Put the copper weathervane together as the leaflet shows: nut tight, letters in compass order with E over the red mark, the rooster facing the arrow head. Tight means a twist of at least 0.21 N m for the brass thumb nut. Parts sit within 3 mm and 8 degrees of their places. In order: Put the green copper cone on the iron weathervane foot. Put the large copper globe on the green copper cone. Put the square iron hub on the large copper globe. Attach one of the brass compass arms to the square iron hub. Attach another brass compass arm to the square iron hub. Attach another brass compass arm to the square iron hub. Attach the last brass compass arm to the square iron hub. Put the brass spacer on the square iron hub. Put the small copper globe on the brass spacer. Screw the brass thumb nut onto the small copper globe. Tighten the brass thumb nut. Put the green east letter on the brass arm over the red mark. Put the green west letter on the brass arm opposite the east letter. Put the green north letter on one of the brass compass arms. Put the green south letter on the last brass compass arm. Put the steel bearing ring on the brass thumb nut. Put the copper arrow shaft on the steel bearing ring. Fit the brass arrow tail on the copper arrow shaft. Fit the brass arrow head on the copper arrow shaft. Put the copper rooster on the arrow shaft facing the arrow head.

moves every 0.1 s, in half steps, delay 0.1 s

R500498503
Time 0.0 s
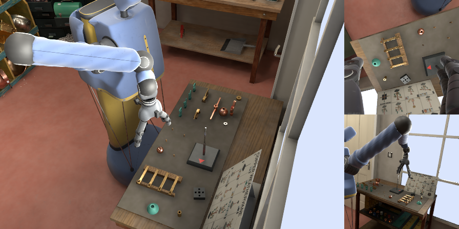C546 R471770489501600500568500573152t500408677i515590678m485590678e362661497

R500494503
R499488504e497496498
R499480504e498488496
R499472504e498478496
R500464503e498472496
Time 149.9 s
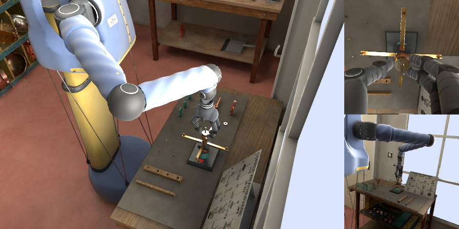C546 R532796510502600500591498458029t500471677i515524677m485522678e458675440

R499506502500442500500t500501499
R499502502500422500500i500501500
R498498503500410500500i500501500e500490500
R499496502500406500500
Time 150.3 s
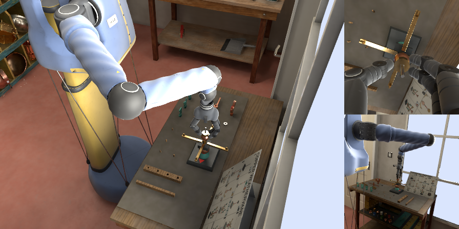C546 R532797510502600500600498495031t500472677i515525678m485526678e458674440

R499496502500404500500e503486502
R499498502500404500500
R500496503501404498500e502484501
R500498503501406498500
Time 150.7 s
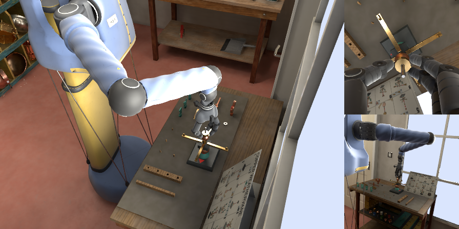C546 R533797510501600501580498561031t500472676i515526678m485526678e459670441

R500496503500404500500e508482506
R499498504500402500500
R500496503500402500500e510484507
R499496502500402500500
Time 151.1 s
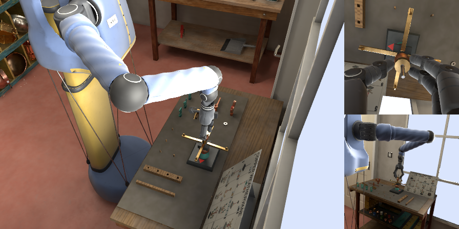C546 R533797510500600502520498598031t500472676i515526678m485526678e460667442

R498498503500402500500e511480508
R499498504500402500500
R500496503500400500500e511478508
R499498504500400500500
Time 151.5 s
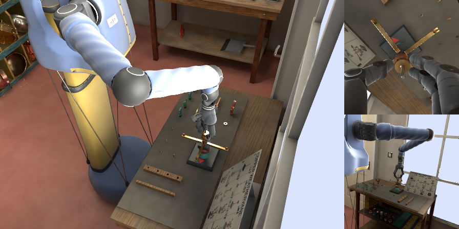C546 R533797510499600501449498586031t500472676i515526678m485526678e463662444

R499496504501402498500e510478510
R498496503500402500500
R499496504500400500500
R499496504500400500500e512480511
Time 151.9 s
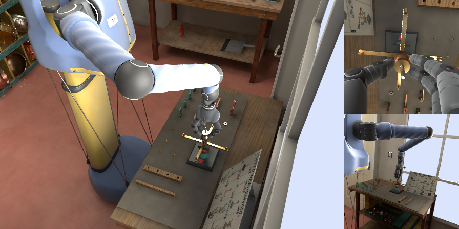C546 R533797510498600500405498530031t500472676i515526678m485526678e466657447

R498498503500402500500
R498496503500402500500e509480509
R498496503502400501500e511474512
R497496505502400501500
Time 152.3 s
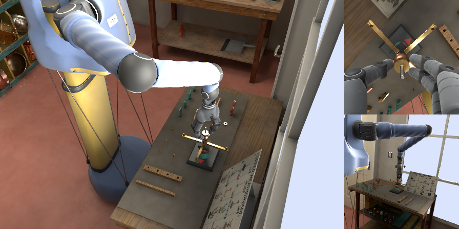C546 R533797510499600499409498458031t500472676i515526678m485526678e468652449

R498498503501402498500
R498496503501402498500e506478509
R496498502500402500500
R498496503500400500500
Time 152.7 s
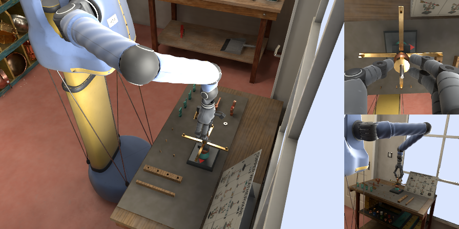C546 R533797511500600498461498408031t500472676i515526678m485526678e470646452

R498498503500400500500e504480508
R497496500501404498500
R499496502503416500500e484518484
R498498503502436501500t500504500i500496500m500495500e474552467
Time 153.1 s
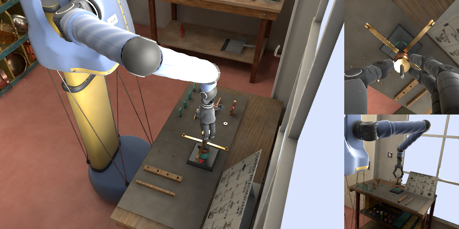C546 R533797510501600498533498406031t500472676i515526678m485526678e472641454

R497500500500464500500
Rt500504500i500496500m500495500
R499496504t500499500i500495500m500495500
Rm500495500
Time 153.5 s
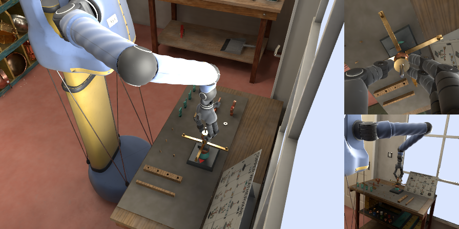C546 R532797510502600499560498420025t500474677i515522678m485522678e469647451

Ri500501500m500495500
Rt500507498i500496498m500496498
Rt500516495i500489496m500490496
Rt500522492i500484494m500485493
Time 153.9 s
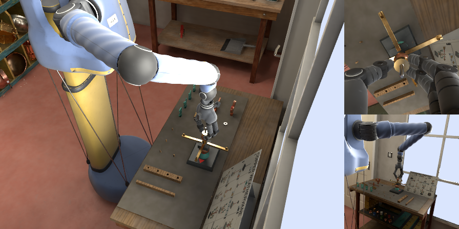C546 R533797510502600499560498420023t500475676i515521678m485519678e468647450

Rt500517494i500487496m500488495
R498496503500506500500m500487495e495518494
R499496504500530500500t500517494i500487496e482548477
R500496503500556500500i500486495m500486495
R500496503498578499500t500519492i500484494m500484494
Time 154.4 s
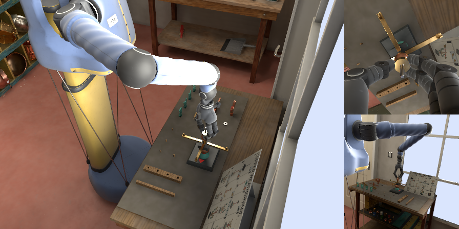C546 R532797511501600499552498415020t500477676i515520678m485518678e467651448

R500496503497594500500t500523490i500482493m500482493
R500496503499600502500
R500496503500600500500e495524494
R500496503498598499500
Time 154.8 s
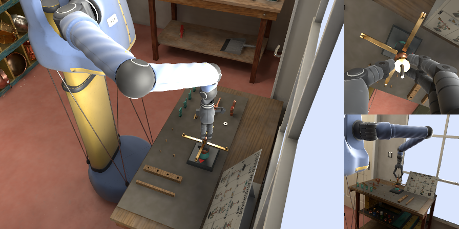C546 R533797511500600498490498400020t500477676i515520678m485518678e466657447

R502496501498598499500
R502496501499600502500
R500496500499600502500e493520493
R500496500498600499500
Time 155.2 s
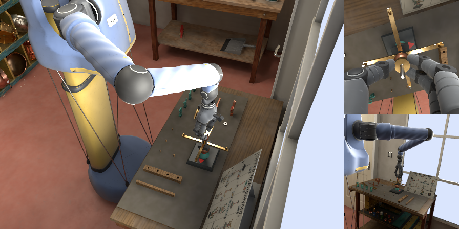C546 R533797511499600499426498433020t500477676i515520678m485518678e465662445

R500496500498598499500
R500496500500594500500e489520492
R500496500499592502500e498506499
R500496500497594500500e498504499
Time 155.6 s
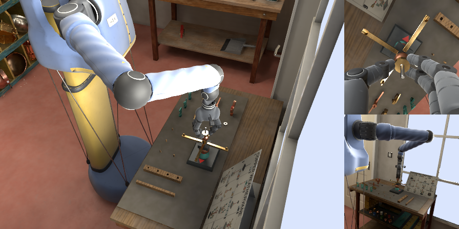C546 R533798511499600500401498490020t500477676i515520678m485518678e463666444

R498496499497598500500
R497496500500600500500e484516489
R497496500500600500500
R497496500498598499500
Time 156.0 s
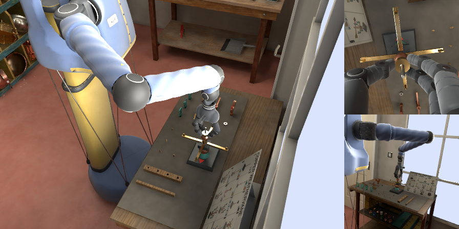C546 R533798510498600501424498565020t500477676i515520678m485518678e462668443

R497496500497598500500e487522491
R497496500499600502500
R496496502500598500500
R496496502500596500500
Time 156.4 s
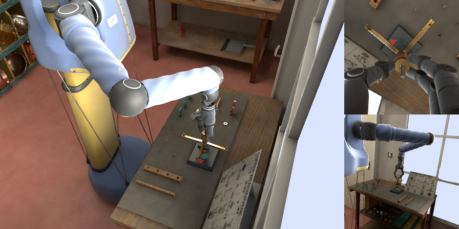C546 R533798510499600502487498599020t500477676i515520678m485518678e459673441

R496496502500596500500e492512494
R498496503499596502500
R498496503497594500500
R498496503498594499500
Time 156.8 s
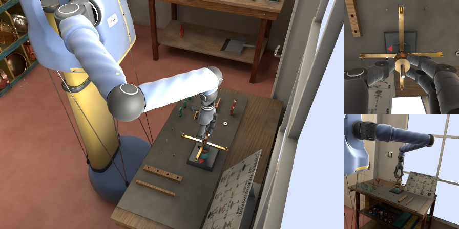C546 R533798510501600502555498584020t500477676i515520678m485518678e457676440

R498496503500596500500e491514496
R498496503500596500500
R499496504499596502500e500512500
R499496504499594502500
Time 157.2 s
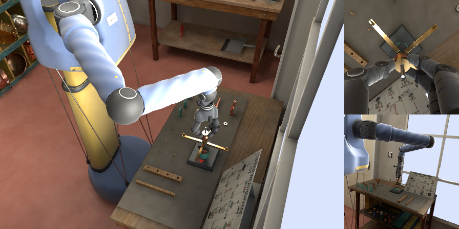C546 R532798510502600501593498536020t500477676i515520678m485518678e456679440

R499496504500586500500e502498501
R499496504498574499500
R499496504498548499500
R498496503500520500500
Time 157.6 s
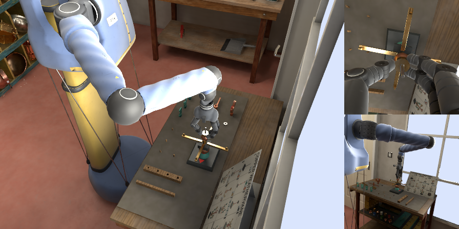C546 R532798510502600500594498465020t500477676i515520678m485518678e457680440

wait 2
Rt500515495i500488496m500488496
Rt500504499i500497499m500497499
Rt500499500i500501500m500501500
Rt500498500i500502500m500502500
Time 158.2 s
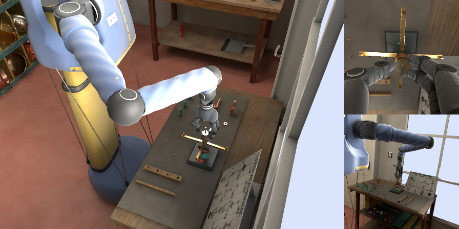C546 R532798510502600500590498457021t500476676i515520678m485519678e456680440

Rt500497500i500503500m500503500
hold
Ri500502500
Rt500501500i500502500m500504500
R500496503500492500500t500501500i500502500e500492500
R500496503500468500500t500501500e506468502
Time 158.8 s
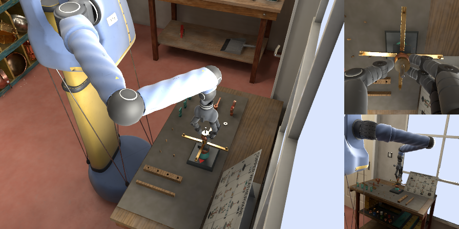C546 R532798510502600500590498457028t500473677i515524678m485523678e456680440

R499496502500442500500t500499500e506462502
R498498503500422500500
R499496502500410500500
R498496499500406500500
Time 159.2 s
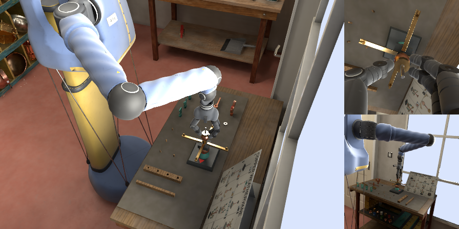C546 R532798510502600500600498494030t500473677i515525678m485525678e458674441

R497498500500404500500e503482502
R499498502500404500500
R500496503500406500500e507484505
R500496503500406500500
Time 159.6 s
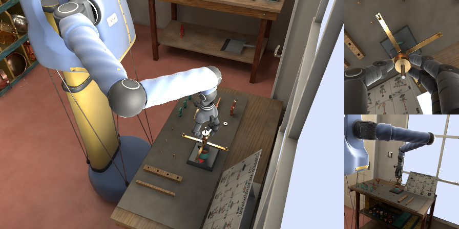C546 R532798510501600501579498561030t500472677i515526678m485526678e459671441

R500496503500406500500e506484502
R500496503501410498500
R499498504501410498500e500498500
R498502503500408500500
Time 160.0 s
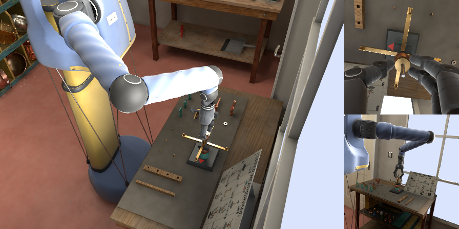C546 R533797510501600502523498597030t500472677i515526678m485526678e460667442

R500494503500404500500
R500494503500402500500e513484509
R498498503500400500500
R500496503500400500500e513482509
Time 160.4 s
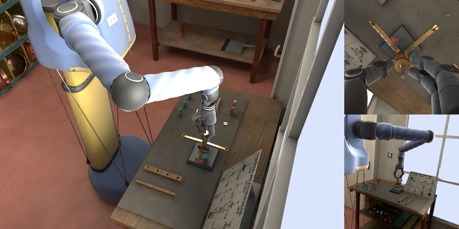C546 R533798510499600502454498589030t500472677i515526678m485526678e462666443

R499496504500402500500
R499498504500402500500e513478509
R498498503500402500500
R498496503500400500500e512478511
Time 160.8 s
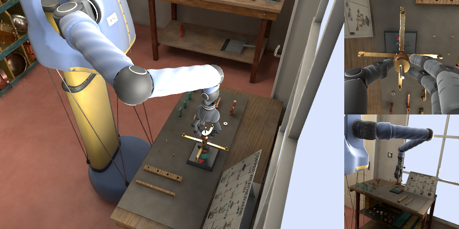C546 R533798510498600500406498535030t500472677i515526678m485526678e465661445

R499496504501400498500
R499496504501400498500e509478509
R498496503500402500500
R498496503500402500500
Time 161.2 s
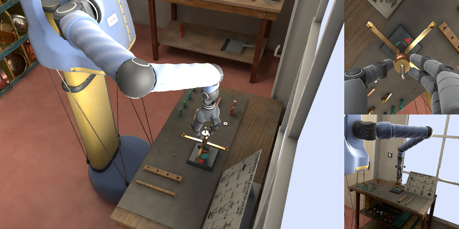C546 R533798510499600499407498462030t500472677i515526678m485526678e467656447

R497498505500402500500e507482507
R497498505500400500500
R496496502500400500500e508476510
R497496500503402500500
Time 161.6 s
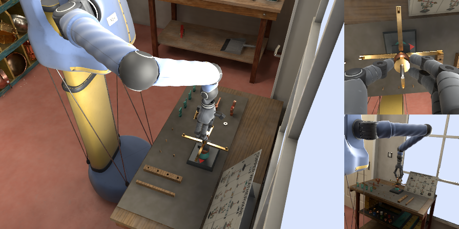C546 R533798511500600498457498410030t500472677i515526678m485526678e469651450

R497496500503402500500
R496498502500402500500
R498498503500412500500e495508494
R499496504500428500500t500502500i500497500m500497500e484532481
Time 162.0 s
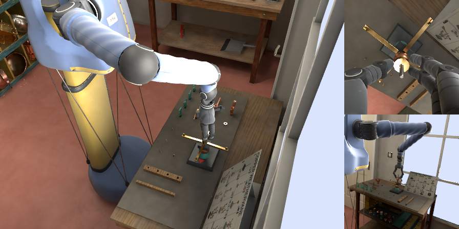C546 R532798510501600498528498404031t500472677i515526678m485526678e470646451

R499498502500456500500t500505500i500495500m500495500
R497498500500482500500m500495500
Rt500501500i500495500m500494500
Rt500499500i500499500m500494500
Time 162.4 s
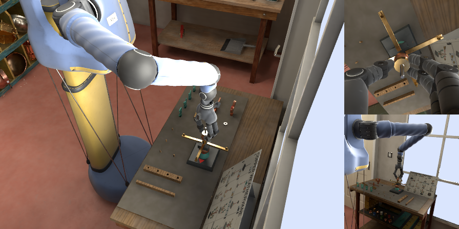C546 R532798510501600499560498420025t500475677i515522678m485522678e468650449

Rm500494500
Rt500509497i500494498m500495498
Rt500518494i500488496m500490496
R498498503500502500500t500522491i500484494m500486493
R499496504500522500500t500518493i500487495m500488495e493520493
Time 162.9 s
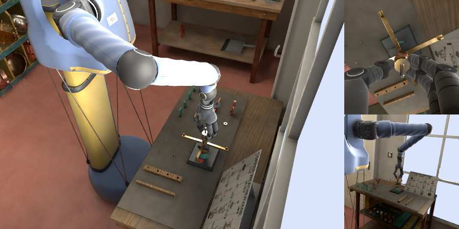C546 R532798510501600499560498420021t500476676i515521678m485518678e468650449

R500496503498548499500i500486495e484548481
R500496503498574499500t500518493m500486495
R500496503500590500500t500520492i500484494m500484494
R500496503500596500500t500523491i500482493m500483493
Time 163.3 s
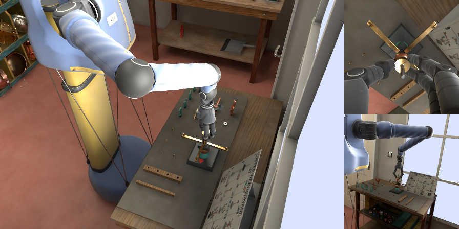C546 R532798511501600498523498403020t500477676i515520678m485519678e466656447

R502496501499600502500t500524490i500481493m500482493
R502496501497600500500e498520496
R502496501498600499500i500482493
R502496501498600499500
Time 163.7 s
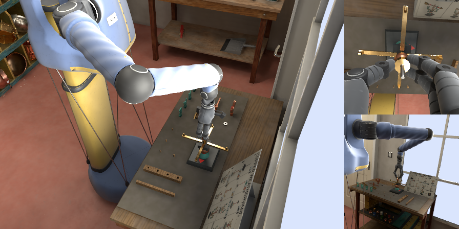C546 R533798511499600498452498412020t500477676i515520678m485518678e465661445

R500496500500598500500e493518495
R500496500499598502500
R500496500497598500500e497512498
R500496500497596500500e497508498
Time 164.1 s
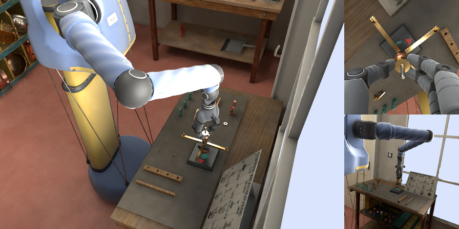C546 R533798511498600499406498467020t500477676i515520678m485518678e464665444

R498496499500594500500
R498496499500594500500e487514491
R498496499498596499500
R497496500497598500500
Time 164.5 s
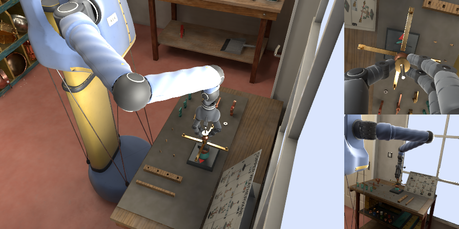C546 R533798510498600501407498536020t500477676i515520678m485518678e462668443

R497496500499600502500e489520492
R497496500500600500500
R497496500500600500500
R496496502499600502500e486520492
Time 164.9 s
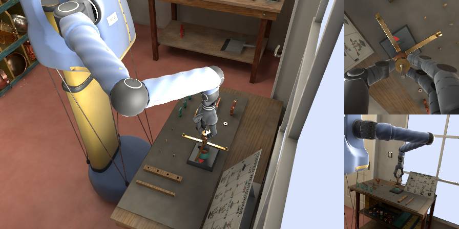C546 R533798510499600502455498589019t500477676i515520678m485519678e460672442

R496496502499598502500
R496496502497596500500
R496496502498596499500
R496496502500594500500e487514494
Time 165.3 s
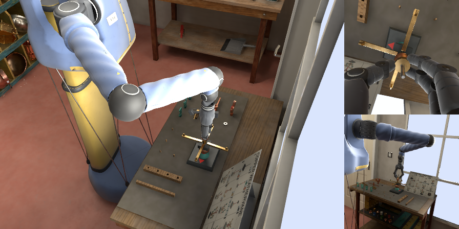C546 R533798510500600502517498598019t500477676i515520678m485518678e458676441

R498496503500594500500
R497496505499596502500e498510499
R497496505499596502500
R498496503500596500500
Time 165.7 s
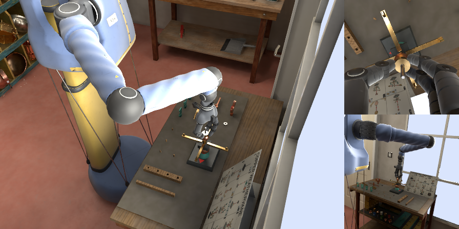C546 R533798510501600501577498564019t500477676i515520678m485518678e457679440

R499496504500594500500
R498496506500594500500e497514500
R499496504499590502500e503494502
R499496504497578500500e515462506
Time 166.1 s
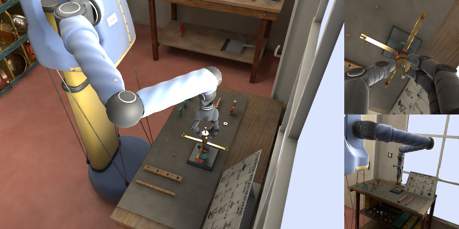C546 R532798510502600501599498490020t500477676i515520678m485518678e456682439

R499496504498556499500e514464505
R499496504500528500500
Rm500481492
R499496502
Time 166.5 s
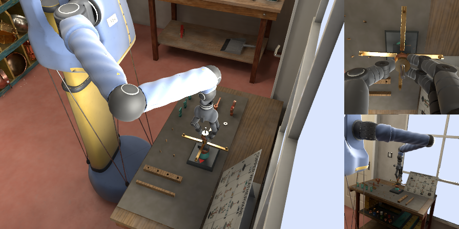C546 R532798510502600499590498457019t500477676i515520678m485518678e458676441

hold
Rt500513495i500490496m500490496
Rt500501500i500499500m500499500
Rt500499500i500501500m500501500
Rt500498500i500503500m500503500
Rt500497500i500504500m500504500
hold
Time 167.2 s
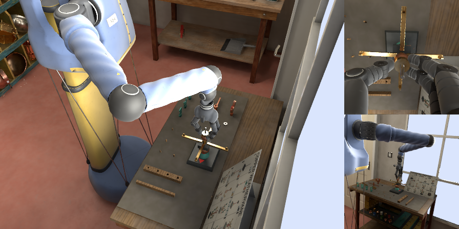C546 R532798510502600500591498457025t500474677i515522678m485521678e458676441

hold
Rt500500499i500502500m500504500
R498496503500488500500t500501500
R498496503500462500500
R499498502500438500500
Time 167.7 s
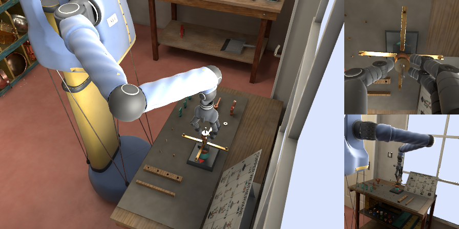C546 R532798510502600500591498458030t500473676i515525678m485524678e458676440

R499498502500420500500t500499500
R499496502501408498500t500499500e497482498
R500496503501404498500
R502496501500404500500
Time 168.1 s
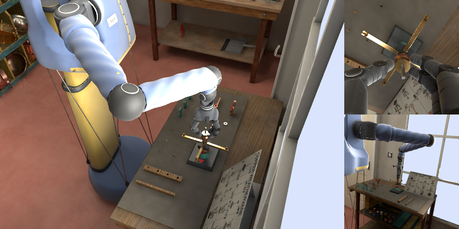C546 R532798510502600501599498515031t500473677i515526678m485526678e458674440

R499498502500406500500e503488502
R499496502500406500500
R499496502500404500500e507484505
R500496503500404500500
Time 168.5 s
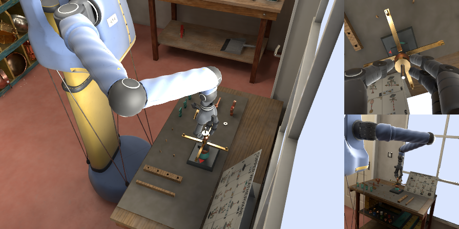C546 R533798510501600501565498576031t500472677i515526678m485526678e459671441

R500496503501402498500e507480505
R499498504500400500500
R500498503500402500500
R500498503500402500500e510484507
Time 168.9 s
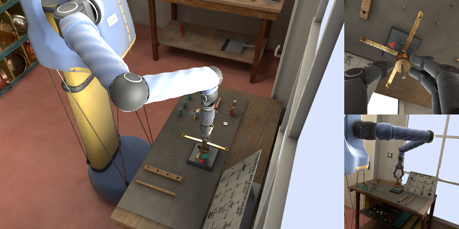C546 R533798510500600502498498600031t500472677i515526678m485526678e461666443

R500496503500400500500
R499496504500400500500e511480508
R499496504500402500500
R498496503500402500500e512476511
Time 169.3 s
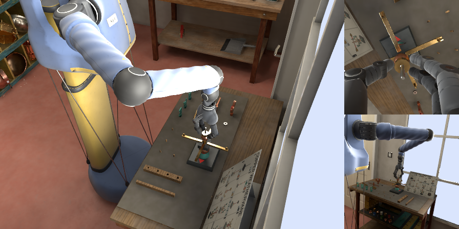C546 R533798510499600501431498573031t500472677i515526678m485526678e464662445

R498498503500402500500
R499496504500402500500
R499496504502400501500e510480507
R498496503503400500500
